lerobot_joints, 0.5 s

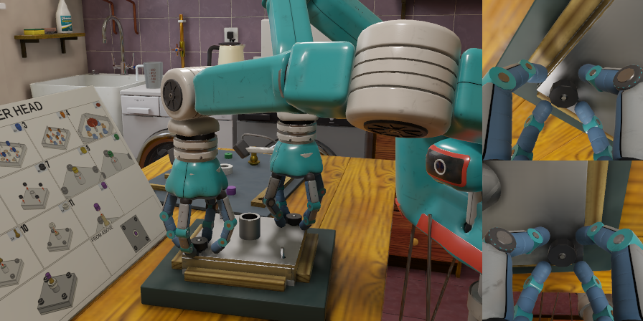R joints 132 37 -114 114 -56 53 63, 366 -62 74, 0 -1 -100, -96 -30 0, 36, tips 0 -25 123, 25 0 123, 0 25 123, -25 0 123. L joints 110 20 -93 61 -68 81 -62, 528 -5 73, 1 0 -100, -53 -85 -1, 39, tips 0 28 123, 27 0 123, 0 -24 123, -26 0 123. Torso joints 330. Base. Camera 606 666 383, -20 -94 -27, -98 21 -1
{"right_j1.pos": 132.5, "right_j2.pos": 37.0, "right_j3.pos": -113.9, "right_j4.pos": 113.7, "right_j5.pos": -56.2, "right_j6.pos": 52.9, "right_j7.pos": 63.2, "right_grip.pos": 29, "right_thumb_x.pos": 0.0, "right_thumb_y.pos": -24.9, "right_thumb_z.pos": 123.2, "right_index_x.pos": 25.0, "right_index_y.pos": 0.0, "right_index_z.pos": 123.1, "right_middle_x.pos": 0.0, "right_middle_y.pos": 25.0, "right_middle_z.pos": 123.0, "right_ring_x.pos": -25.4, "right_ring_y.pos": 0.0, "right_ring_z.pos": 123.4, "left_j1.pos": 109.7, "left_j2.pos": 19.6, "left_j3.pos": -92.8, "left_j4.pos": 61.0, "left_j5.pos": -67.6, "left_j6.pos": 80.6, "left_j7.pos": -61.6, "left_grip.pos": 31, "left_thumb_x.pos": 0.0, "left_thumb_y.pos": 28.2, "left_thumb_z.pos": 122.9, "left_index_x.pos": 27.3, "left_index_y.pos": 0.0, "left_index_z.pos": 123.1, "left_middle_x.pos": 0.0, "left_middle_y.pos": -23.9, "left_middle_z.pos": 122.6, "left_ring_x.pos": -26.2, "left_ring_y.pos": 0.0, "left_ring_z.pos": 122.8, "t1.pos": 330.5, "forward.pos": 0.0, "left.pos": 0.0, "turn_left.pos": 0.0}

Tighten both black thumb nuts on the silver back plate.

{"right_j1.pos": 123.4, "right_j2.pos": 40.2, "right_j3.pos": -103.7, "right_j4.pos": 114.1, "right_j5.pos": -65.0, "right_j6.pos": 61.2, "right_j7.pos": 8.6, "right_grip.pos": 29, "right_thumb_x.pos": 0.0, "right_thumb_y.pos": -25.5, "right_thumb_z.pos": 122.4, "right_index_x.pos": 24.8, "right_index_y.pos": 0.0, "right_index_z.pos": 123.1, "right_middle_x.pos": 0.0, "right_middle_y.pos": 24.4, "right_middle_z.pos": 122.9, "right_ring_x.pos": -26.1, "right_ring_y.pos": 0.0, "right_ring_z.pos": 122.6, "left_j1.pos": 112.2, "left_j2.pos": 19.1, "left_j3.pos": -98.1, "left_j4.pos": 60.9, "left_j5.pos": -62.6, "left_j6.pos": 77.6, "left_j7.pos": -2.4, "left_grip.pos": 30, "left_thumb_x.pos": 0.0, "left_thumb_y.pos": 26.6, "left_thumb_z.pos": 124.1, "left_index_x.pos": 26.9, "left_index_y.pos": 0.0, "left_index_z.pos": 124.2, "left_middle_x.pos": 0.0, "left_middle_y.pos": -27.2, "left_middle_z.pos": 123.5, "left_ring_x.pos": -27.0, "left_ring_y.pos": 0.0, "left_ring_z.pos": 123.8, "t1.pos": 332.1, "forward.pos": 0.0, "left.pos": 0.0, "turn_left.pos": 0.0}
